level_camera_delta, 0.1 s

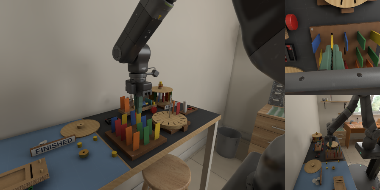R -17 221 545, 0 100 0, 65 0 -76, 2. Base. Camera 1117, 0 28 96, 100 0 0

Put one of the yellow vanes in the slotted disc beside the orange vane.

R507449506500484500498 B500500500
